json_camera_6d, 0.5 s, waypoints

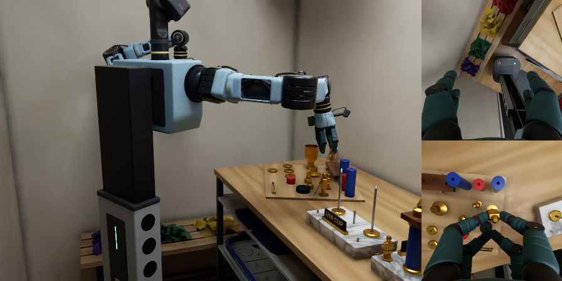R 408 28 1392, 19 95 23, -2 24 -97, 14, tips 18 -11 129, 19 19 131, -19 3 130, -19 -6 130. L -131 -228 1770, 0 97 23, 73 15 -67, 112, tips 19 66 131, 19 -66 131, -19 -66 131, -19 66 131. Base. Camera 534, -1 -97 -23
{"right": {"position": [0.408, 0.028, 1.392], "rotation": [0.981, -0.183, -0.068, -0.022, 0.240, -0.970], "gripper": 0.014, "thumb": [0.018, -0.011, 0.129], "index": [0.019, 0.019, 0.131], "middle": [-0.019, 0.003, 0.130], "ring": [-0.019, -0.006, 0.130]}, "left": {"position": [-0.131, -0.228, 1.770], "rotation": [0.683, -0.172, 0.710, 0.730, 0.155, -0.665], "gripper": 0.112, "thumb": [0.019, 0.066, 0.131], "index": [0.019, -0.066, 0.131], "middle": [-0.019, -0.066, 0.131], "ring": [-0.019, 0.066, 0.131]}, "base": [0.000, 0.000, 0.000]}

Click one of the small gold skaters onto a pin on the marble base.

{"right": {"position": [0.387, 0.000, 1.214], "rotation": [0.975, -0.214, 0.060, 0.107, 0.218, -0.970], "gripper": 0.000, "thumb": [0.019, 0.020, 0.108], "index": [0.019, -0.031, 0.087], "middle": [-0.019, -0.042, 0.080], "ring": [-0.019, 0.040, 0.081]}, "left": {"position": [-0.131, -0.228, 1.771], "rotation": [0.683, -0.174, 0.709, 0.730, 0.155, -0.665], "gripper": 0.112, "thumb": [0.019, 0.066, 0.131], "index": [0.019, -0.066, 0.131], "middle": [-0.019, -0.066, 0.131], "ring": [-0.019, 0.066, 0.131]}, "base": [0.000, 0.000, 0.001]}
